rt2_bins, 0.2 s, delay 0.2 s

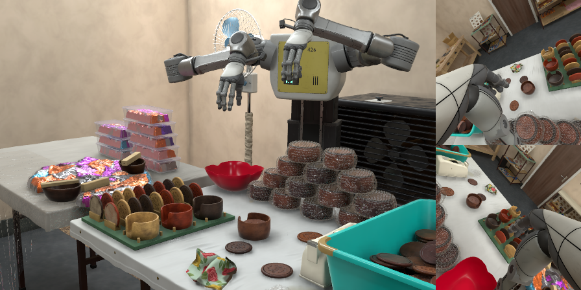R 622 -108 314, 0 1 -100, 100 0 0, 104, tips 9 -10 133, 25 112 135, 7 113 135, -11 113 131. L 680 114 426, 0 0 -100, -100 0 0, 104, tips 9 10 133, 25 -112 135, 6 -113 135, -11 -113 131. Base. Camera 2302 586 560, -89 -40 -21, -41 91 0

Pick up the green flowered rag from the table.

0 128 129 128 128 128 128 0 128 128 128 128 128 128 128 128 128 128 128 128 129 129 128 128 128 128 0 128 128 128 128 128 128 128 128 128 128 128 128 139 157 125
